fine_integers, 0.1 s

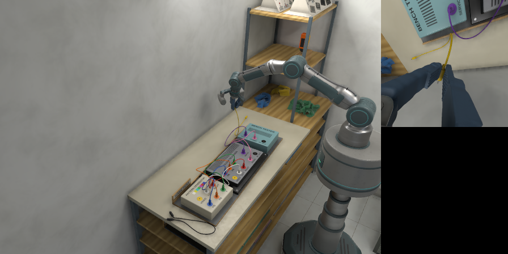R 734 -267 236, 6 -28 -96, 78 61 -13, 8. Base. Camera 421 1614 1325, 26 -79 -55, -95 -30 -2
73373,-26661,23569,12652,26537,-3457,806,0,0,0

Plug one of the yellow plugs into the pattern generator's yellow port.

73782,-26450,23306,12654,26563,-3516,652,3667,1492,18
